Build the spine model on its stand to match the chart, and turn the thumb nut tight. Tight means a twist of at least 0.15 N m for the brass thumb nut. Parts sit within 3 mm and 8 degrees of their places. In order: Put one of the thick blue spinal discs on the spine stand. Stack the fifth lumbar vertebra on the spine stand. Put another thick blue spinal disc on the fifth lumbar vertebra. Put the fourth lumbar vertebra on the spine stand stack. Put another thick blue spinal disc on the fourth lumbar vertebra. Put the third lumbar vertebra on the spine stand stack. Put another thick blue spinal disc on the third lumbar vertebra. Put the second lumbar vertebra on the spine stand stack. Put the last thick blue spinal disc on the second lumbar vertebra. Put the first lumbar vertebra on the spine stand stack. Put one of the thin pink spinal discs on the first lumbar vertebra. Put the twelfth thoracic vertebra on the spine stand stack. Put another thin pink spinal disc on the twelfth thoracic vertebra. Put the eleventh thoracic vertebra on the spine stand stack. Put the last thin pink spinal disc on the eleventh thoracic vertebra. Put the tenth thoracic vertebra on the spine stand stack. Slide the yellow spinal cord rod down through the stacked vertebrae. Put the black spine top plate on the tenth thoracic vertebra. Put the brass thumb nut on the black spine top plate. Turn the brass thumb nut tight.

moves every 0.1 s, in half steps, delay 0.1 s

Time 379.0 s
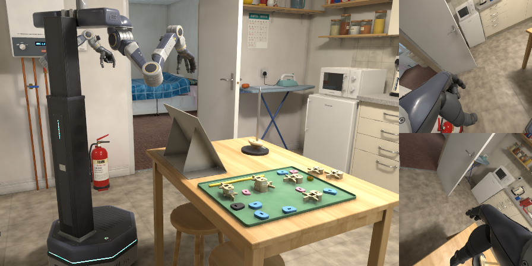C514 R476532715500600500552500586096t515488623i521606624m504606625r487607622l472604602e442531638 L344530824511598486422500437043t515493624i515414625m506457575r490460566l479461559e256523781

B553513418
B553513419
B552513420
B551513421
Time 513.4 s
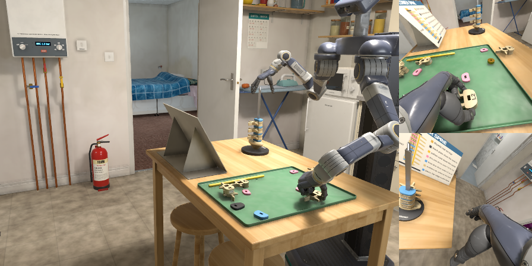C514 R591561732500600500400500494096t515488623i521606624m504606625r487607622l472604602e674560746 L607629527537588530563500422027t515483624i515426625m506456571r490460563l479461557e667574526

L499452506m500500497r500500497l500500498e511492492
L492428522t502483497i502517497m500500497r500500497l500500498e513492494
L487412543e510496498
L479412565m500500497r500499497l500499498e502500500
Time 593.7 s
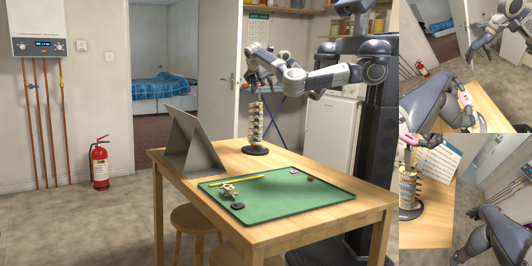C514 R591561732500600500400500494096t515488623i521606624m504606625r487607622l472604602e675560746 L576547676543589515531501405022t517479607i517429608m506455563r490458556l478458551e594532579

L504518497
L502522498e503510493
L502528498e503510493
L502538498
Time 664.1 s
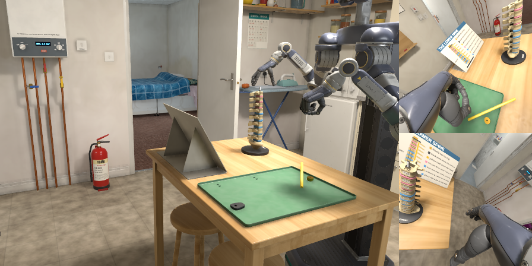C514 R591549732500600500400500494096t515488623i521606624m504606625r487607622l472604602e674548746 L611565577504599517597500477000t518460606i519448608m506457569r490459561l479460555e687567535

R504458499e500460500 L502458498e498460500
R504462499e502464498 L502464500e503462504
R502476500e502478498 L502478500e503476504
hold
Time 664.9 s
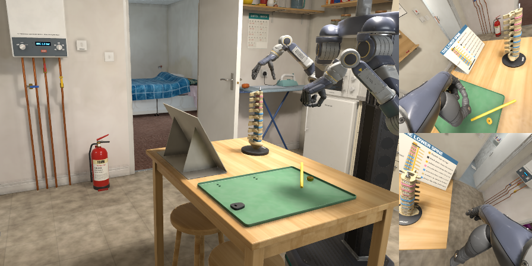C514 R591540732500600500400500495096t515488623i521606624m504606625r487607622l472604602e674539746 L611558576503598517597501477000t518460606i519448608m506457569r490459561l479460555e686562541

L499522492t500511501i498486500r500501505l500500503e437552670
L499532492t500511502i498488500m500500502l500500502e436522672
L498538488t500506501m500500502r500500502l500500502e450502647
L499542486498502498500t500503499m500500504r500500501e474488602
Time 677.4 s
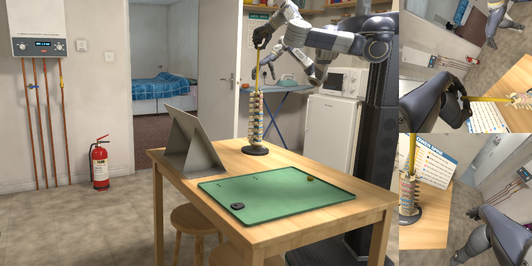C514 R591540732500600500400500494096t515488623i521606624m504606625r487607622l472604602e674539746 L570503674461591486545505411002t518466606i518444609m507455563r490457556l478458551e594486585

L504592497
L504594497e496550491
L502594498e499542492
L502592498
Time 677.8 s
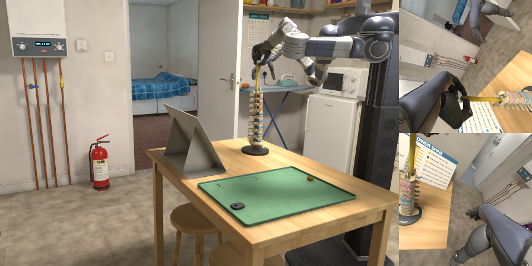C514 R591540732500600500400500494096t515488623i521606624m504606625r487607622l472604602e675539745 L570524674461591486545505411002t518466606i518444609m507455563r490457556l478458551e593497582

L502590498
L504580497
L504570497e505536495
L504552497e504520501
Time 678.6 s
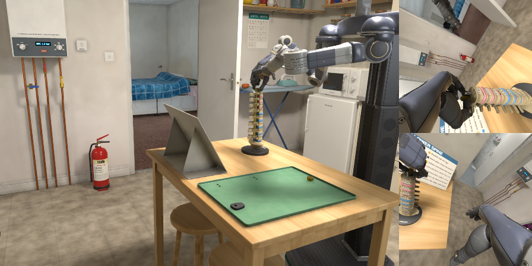C514 R591540732500600500400500495096t515488623i521606624m504606625r487607622l472604602e675539746 L570553674461591486545505411002t518466606i518444609m507455563r490457556l478458551e594513579

hold
hold
hold
Lt500496498i501506496
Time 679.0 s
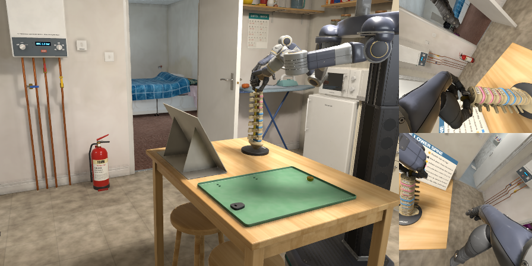C514 R591540732500600500400500494096t515488623i521606624m504606625r487607622l472604602e674539746 L570554674461591486545505411002t517466607i519444608m507455563r490457556l478458551e594513579

Lt500499500i500501500
Lt500501500i500499500
L502494498t500503500i500497500
L502476498t500504500i500496500
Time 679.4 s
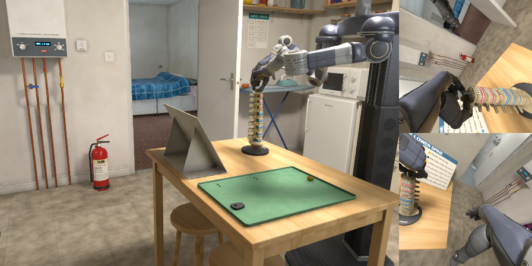C514 R591540732500600500400500494096t515488623i521606624m504606625r487607622l472604602e674539746 L570554674461591486545505411003t517467607i519444609m507455563r490457556l478458551e594513579

L501454496t500506500i499492500m500501502r500501501l500501501
L499438484t499512500i498485499m500501505r500501502
L496434466500498500500t498514503i497481500m500502507r500502506l501502505
L489450437500488498500t498511501i498486500m500501507r500501504l500501503e498474458
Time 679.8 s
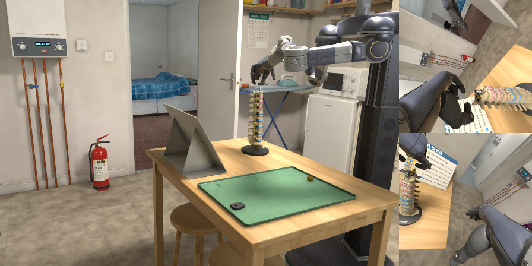C514 R591540733500600500400500494096t515488623i521606624m504606625r487607622l472604602e674539746 L569543671461591486545505411018t517477607i517432608m507456566r490458557l478459552e593509578

L480472410501476496500m499500506r500503504l501502506e503484438
L474490393505464493500r500502503e509502427
L473502385508454490500m500500503r500501503l501501504e515512426
L473510383508448488500r500500502e518516432
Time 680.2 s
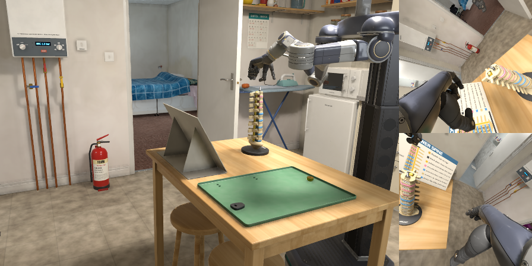C514 R591540732500600500400500494096t515488623i521606624m504606625r487607622l472604602e674539746 L565538651469593481563505423031t515485608i516421608m506456573r490461563l479461558e594506565

L473516385508446488500r500500502e521520437
L472518389511446492500r500500502e524520443
L472520393511444494500r500499501e526522444
L475522397513444494500r500499501e528524452
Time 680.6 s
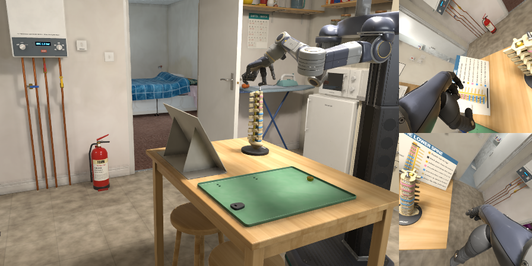C514 R591540732500600500400500494096t515488623i521606624m504606625r487607622l472604602e675539746 L559542626484597479589505455031t515485608i516421608m507457574r490461565l479461559e599511550

L477520398513444494500e530524452
L478520402513444496500
L479522404514444499500
L479524406514444501500
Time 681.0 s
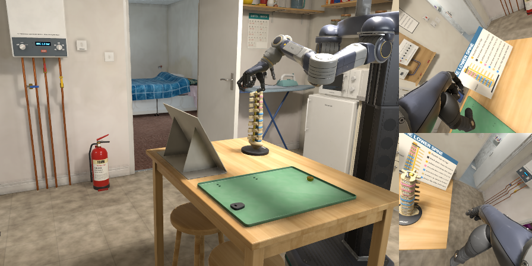C514 R591540732500600500400500494096t515488623i521606624m504606625r487607622l472604602e675539746 L554547604496599486600503498031t515485608i516421608m507457574r490460566l479461559e606516539

L481524406514444501500e531524470
L481526408513446502500e530520472
L481526408513446504500e529524479
L481526408513444506500e529528482
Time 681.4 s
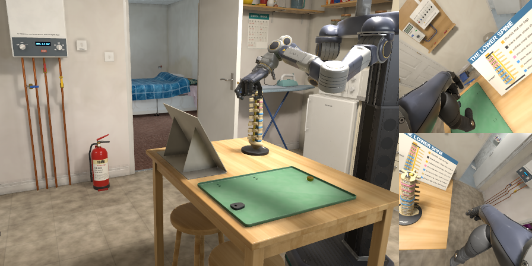C514 R591540732500600500400500494096t515488623i521606624m504606625r487607622l472604602e675539746 L549553584499600496592503540031t515485608i516421608m507457574r490460566l479461559e613523532

L484528409512444508500e526526487
L484530409510444510500e525524489
L484530409510444510500e523524492
L484532409510446510500e520522496
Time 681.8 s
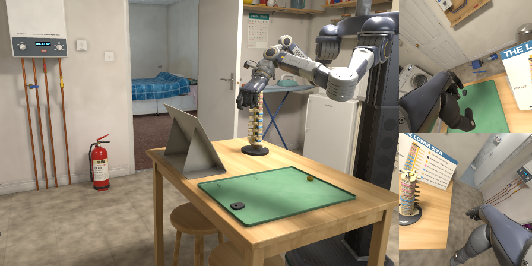C514 R591540732500600500400500494096t515488623i521606624m504606625r487607622l472604602e675539746 L544560564492600504566502575031t515485608i516421608m507457574r490460566l479461559e620529529

L483534408508444513500e516522499
L483536406504444513500e511520504
L482540404504444513500e505518507
L480544402503444516500e500514510
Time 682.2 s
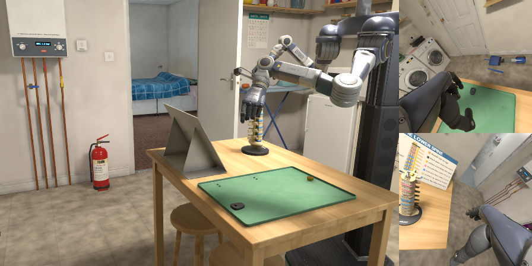C514 R591540732500600500400500494096t515488623i521606624m504606625r487607622l472604602e675539746 L540568543481598504528501596031t515485608i516421608m507457574r490460566l479461559e624534528

L480550402503446516500e494512513
L480554402501448514500e487508519
L480560404498450513500e478502524
L481564416498456513500e470498528
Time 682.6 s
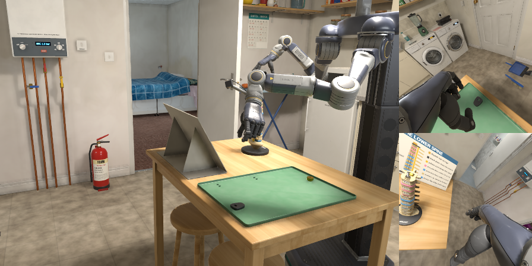C514 R591540732500600500400500494096t515488623i521606624m504606625r487607622l472604602e675539746 L534580521471595496486500599031t515485608i516421608m507457574r490460566l479461559e623536531

L485564431498466511500
L490554457497478507500
L496540480499490504500
L499520494498498502500
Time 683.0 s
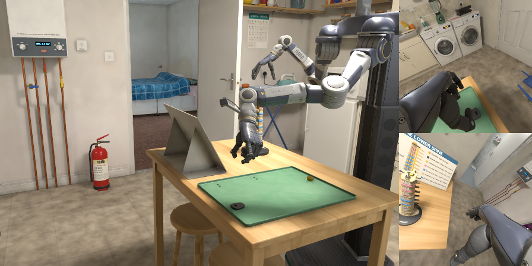C514 R591540732500600500400500494096t515488623i521606624m504606625r487607622l472604602e674539746 L531593507467593487464500593031t515485608i516421608m507457574r490460566l479461559e617536537

hold
L502498502500500500500
hold
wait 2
L500498502
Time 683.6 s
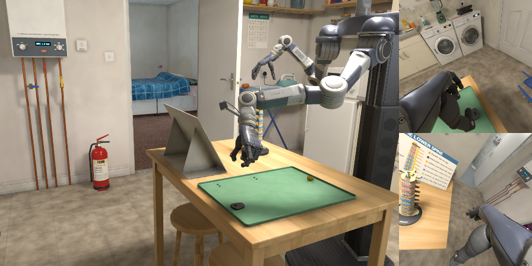C514 R591540732500600500400500494096t515488623i521606624m504606625r487607622l472604602e675539746 L531595507466593487463500593031t515485608i516421608m507457574r490460566l479461559e616537538

hold
hold
L502498500
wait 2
R502502500 L502502500
R502512500e500512500 L502514500e496510503
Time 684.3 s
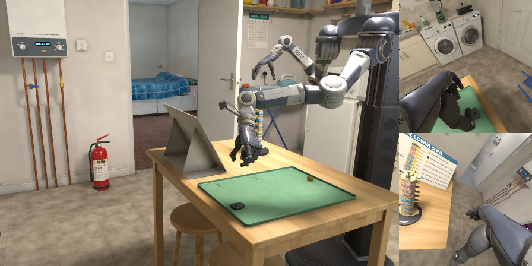C514 R591540732500600500400500494096t515488623i521606624m504606625r487607622l472604602e674539746 L531595507466593487464500593031t515485608i516421608m507457574r490460566l479461559e616537539

R504528499e498528502 L502528500e498526500
R504540499e498542500 L502540500e498540502
R502548500e499548496 L502548500e497544505
R502552500e501548496 L502550502e497542507
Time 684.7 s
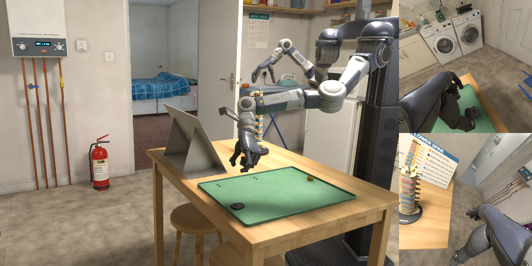C514 R591546732500600500400500494096t515488623i521606624m504606625r487607622l472604602e675545745 L531601507466593487463500593031t515485608i516421608m507457574r490460566l479461559e616542539

R502544500e500542498 L502544500e497542505
R502536500e496538503 L502538500e498540502
R502538500e496540503 L502538500e498540500
R502540500e498540502 L502538500e498540500
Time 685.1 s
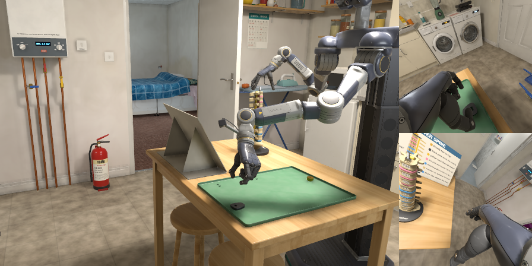C514 R591557732500600500400500494096t515488623i521606624m504606625r487607622l472604602e675555745 L531611507466593487464500593031t515485608i516421608m507457574r490460566l479461559e616552539

R502540500e498540500 L502540500e498540502
R502538500e498540500 L502540500e498540502
R502534500e496536503 L504536499e498538500
R502524500e496528509 L502524500e499534496
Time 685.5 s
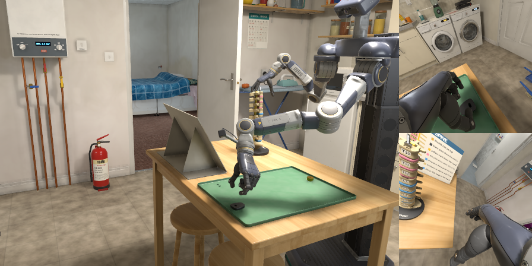C514 R591566732500600500400500494096t515488623i521606624m504606625r487607622l472604602e675565745 L531621507466593487464500593031t515485608i516421608m507457574r490460566l479461559e616561539

R504510497 L502508500e500518498
R504502497
hold
hold
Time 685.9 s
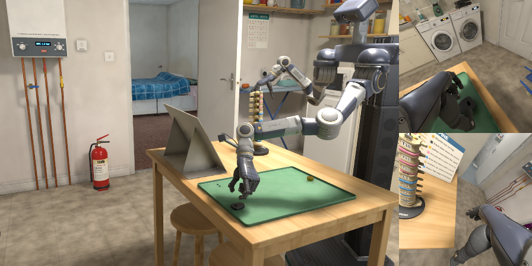C514 R591569732500600500400500494096t515488623i521606624m504606625r487607622l472604602e675568746 L531623507466593487464500593031t515485608i516421608m507457574r490460566l479461559e616565539

hold
L502520500500502500500
L502538500
L502542502500502500500
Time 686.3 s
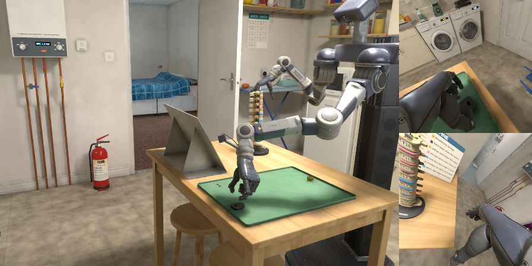C514 R591569732500600500400500494096t515488623i521606624m504606625r487607622l472604602e675568745 L531625507466593487464500593031t515485608i516421608m507457574r490460566l479461559e616566539

L502538502
L502528500
L502516500
L502506500
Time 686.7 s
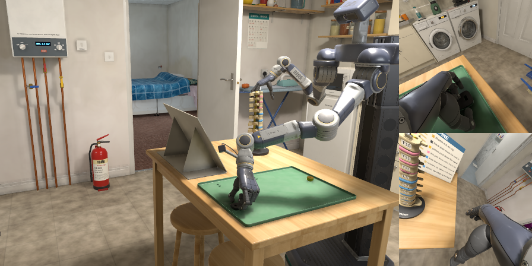C514 R591569732500600500400500494096t515488623i521606624m504606625r487607622l472604602e675568745 L531634507466593487465500594031t515485608i516421608m507457574r490460566l479461559e615567543

hold
L502500500t501500500
hold
Lt501497499i501504499
Lt501496499i501505499
hold
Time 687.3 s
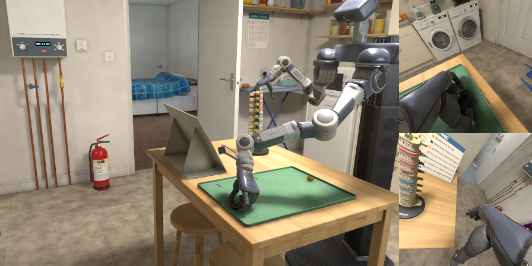C514 R591569732500600500400500494096t515488623i521606624m504606625r487607622l472604602e675568745 L531635507466593487465500594030t516484608i516422608m507457574r490460566l479461559e614568543

R502498500 Lt500495499i500505500
Li500505500
Lt500497500i500505500
Lt500501500i500501500
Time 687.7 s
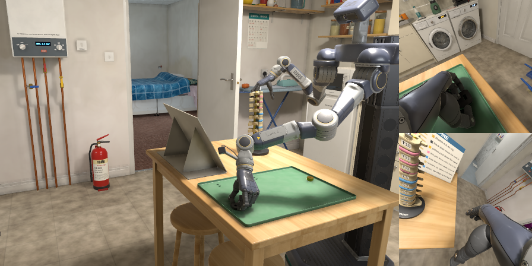C514 R591569732500600500400500494096t515488623i521606624m504606625r487607622l472604602e675568745 L531635507466593487465500594022t516479606i517428608m507457574r490460566l479461559e614568543

Lt500498499i500504498m500500498r500500498l500500499
Lt500493498i501507497m500500497r500500497l500500497
Lt501491498i502508497m500500497l501500497
L502494500t501491498i502510497m500500497r500500497
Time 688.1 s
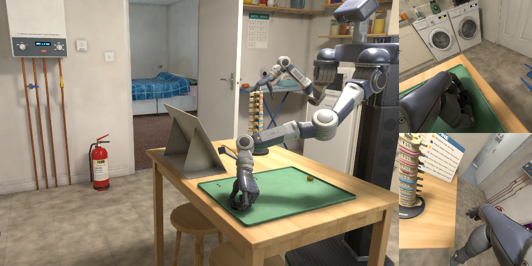C514 R591569732500600500400500494096t515488623i521606624m504606625r487607622l472604602e675568745 L531635507466593487465500594020t516479606i517430607m507457572r490460564l479461557e614568543

L502478502t501490497m500500497r500500497l501499497
L503456506500502500500m500500497
L506432521500510500500m500500497r500500497
L512418543500520500500m500500497r500500497l500500498e535500455
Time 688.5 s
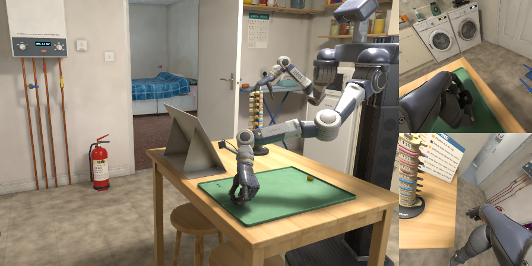C514 R591569732500600500400500494096t515488623i521606624m504606625r487607622l472604602e675568745 L531628509466593488466500594020t517478607i518430608m507457569r491460561l479460554e616567541

L515416562500532500500e541502456
L516422578500542500500m500500497r499499498l500499498e538504465
L518428590500546500500e533504472
L519434594500550500500e528502477
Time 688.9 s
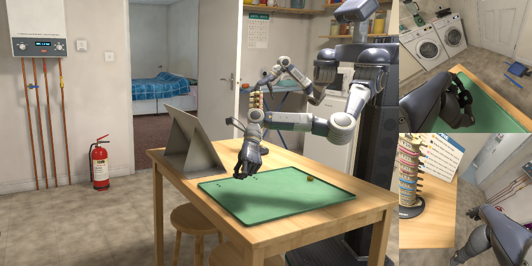C514 R591569732500600500400500494096t515488623i521606624m504606625r487607622l472604602e675568746 L534610524464593497492500600020t517478607i518430608m507457565r490460558l479460552e625568532

L519440594502554500500m500499498r500499499l500499499e523498480
L520444596502556498500e517494483
L519446594500558500500e511490484
L517450592500558500500m500499499r500499499e508488486
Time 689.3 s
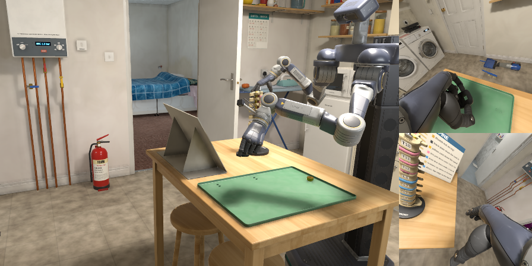C514 R591569732500600500400500494096t515488623i521606624m504606625r487607622l472604602e675568746 L538597546466593512533500594020t517478607i518430608m507456563r490459557l479458551e630568527

L516454591502556500500e502486489
L516454589502556500500e498484490
L518456586500556500500e492482491
L517458584500556500500e489482494
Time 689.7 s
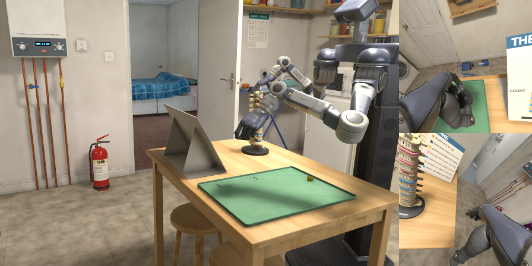C514 R591569732500600500400500494096t515488623i521606624m504606625r487607622l472604602e675568746 L542587566474593525570500572021t517478607i518430608m507455562r490458556l479458551e631565524

L515460585502556500500e486480499
L515460585502556500500e480478502
L517460584500556500500e474476505
L518462586500556500500e471476509
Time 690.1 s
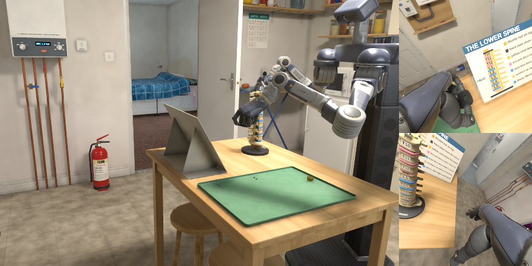C514 R591569732500600500400500494096t515488623i521606624m504606625r487607622l472604602e675568746 L545578586487593533593500536021t517478607i518430608m507455562r490458556l479458551e627560524

L516462587502556500500e466476516
L516462587502556500500e461476521
L518462588500556500500e456476528
L518464590500556500500e453476535
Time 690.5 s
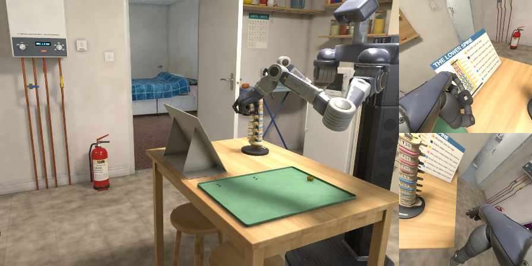C514 R591569732500600500400500495096t515488623i521606624m504606625r487607622l472604602e675568746 L549570606503593535600500493021t517478607i518430608m507455562r490458556l479458551e620554527

L519462592502556502500e451472543
L521462594502556502500
L524462597500556500500
L524462599500556500500
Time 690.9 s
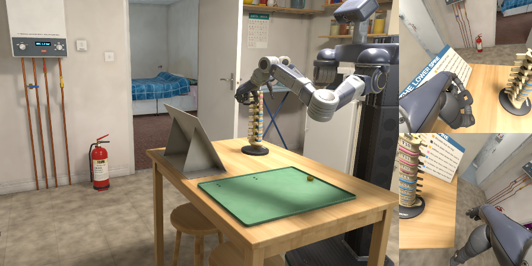C514 R591569732500600500400500494096t515488623i521606624m504606625r487607622l472604602e675568746 L554561627517593531587500452021t517478607i518430608m507455562r490458556l479458551e609548536

L525460603500554500500
L528462607500554500500e454462594
L532462608500552502500e461460601
L533464606502546502500t502490497i501510497r500499499e470462605
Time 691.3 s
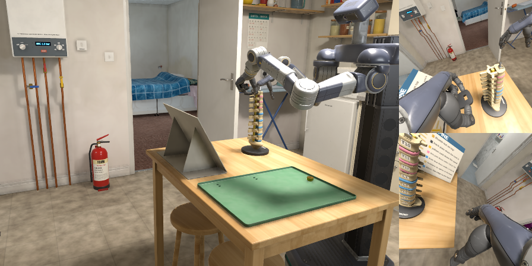C514 R591569732500600500400500494096t515488623i521606624m504606625r487607622l472604602e675568746 L560553650529593521560499420021t517478607i518430608m507455562r490458556l479458551e597541556

L534468597502540500500
L535472583500534500500
L533482559500524500500
L526492534502514502500
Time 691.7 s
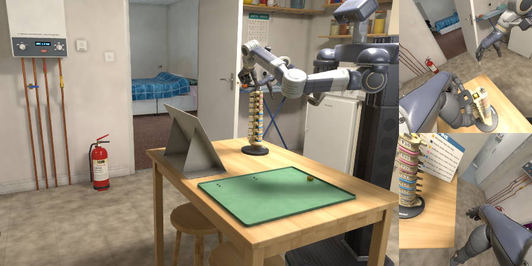C514 R591569733500600500400500495096t515488623i521606624m504606625r487607622l472604602e675568746 L567546671534593511533499406021t518478607i517430608m507455562r490457556l479458551e593533578

L515498514
L506498501
L501498496500500500500
hold
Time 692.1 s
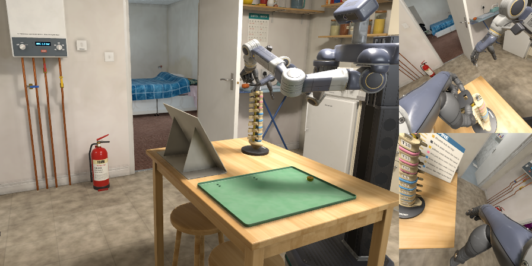C514 R591569732500600500400500494096t515488623i521606624m504606625r487607622l472604602e675568746 L570546674534593511530500404021t518478607i517430608m507455562r490457556l479458551e593532582

hold
hold
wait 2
L503500495
hold
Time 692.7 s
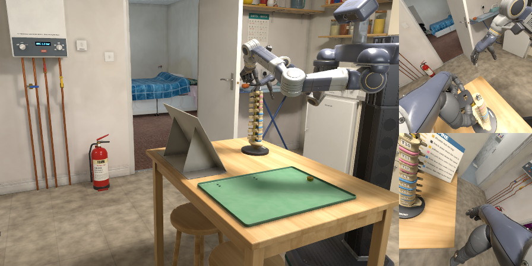C514 R591569732500600500400500495096t515488623i521606624m504606625r487607622l472604602e675568746 L569546674534593510529500404021t518478607i517430608m507455562r490457556l479458551e593532583

L504498497
hold
hold
L514498501498498500500
L528498507498496500500
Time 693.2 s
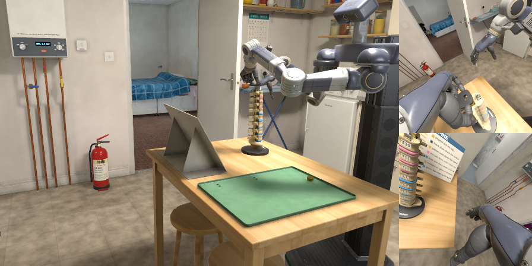C514 R591569732500600500400500494096t515488623i521606624m504606625r487607622l472604602e675568746 L570546674534593510530500405021t518478607i517430608m507455562r490457556l479458551e593533582

L530500509498494500500
L525500506498496500500e499496496
L517498503498498500500
L510498500
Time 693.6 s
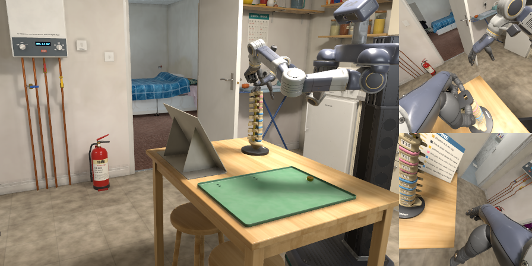C514 R591569732500600500400500494096t515488623i521606624m504606625r487607622l472604602e675568746 L575546676533594510533498406021t518478607i517430608m507455562r490457556l479458551e593533581

L506504501
L504512499
L504516497
L502520498
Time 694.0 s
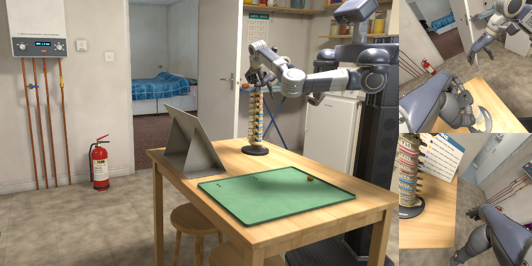C514 R591569732500600500400500494096t515488623i521606624m504606625r487607622l472604602e675568746 L576548676533594510533498406021t518478607i517430608m507455562r490457556l479458551e593533581

L502522498
L504520497
L504516497
L502510498
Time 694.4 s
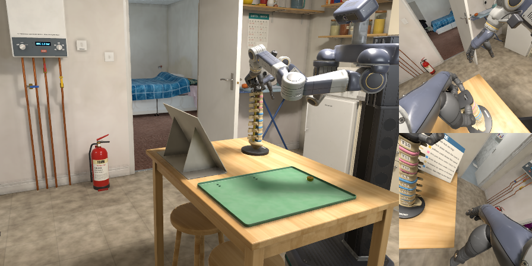C514 R591569732500600500400500494096t515488623i521606624m504606625r487607622l472604602e675568746 L576553676533594509533498406021t518478607i517430608m507455562r490457556l479458551e593536580

hold
L502500498
Lt499490496
hold
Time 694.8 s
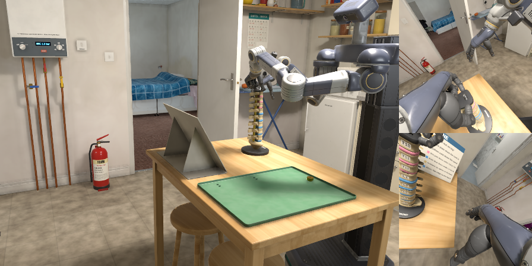C514 R591569732500600500400500494096t515488623i521606624m504606625r487607622l472604602e675568746 L576554676533594510533498406021t518478607i517430608m507455562r490457556l479458551e593537580

Lt500490497i501507497l499500500
Lt501492501i500503504m500502504
Lt502501511i498488514m499502525r500500502l500500501
Lt499517517i503471516m498479553r500503503l501501502
